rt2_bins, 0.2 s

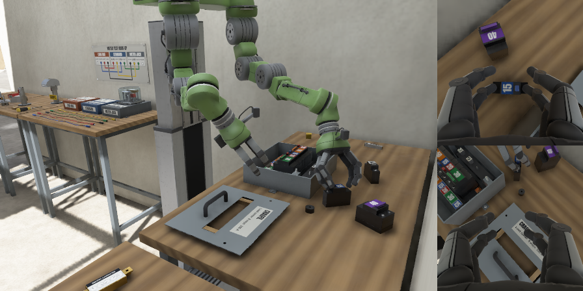R 454 -336 152, 38 42 -82, 75 -67 0, 51, tips 19 -34 147, 18 34 147, -18 34 147, -18 -34 147. L 645 -188 76, 39 -41 -82, -73 -69 0, 52, tips 19 36 147, 18 -32 146, -18 -33 147, -18 32 146. Base. Camera 853 -1060 485, -56 76 -32, 81 58 -4

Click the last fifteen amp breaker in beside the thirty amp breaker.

0 128 128 128 128 128 128 151 128 128 128 128 128 128 128 128 128 128 128 128 128 128 125 128 128 128 186 128 122 128 128 129 128 128 133 128 128 127 128 128 128 128
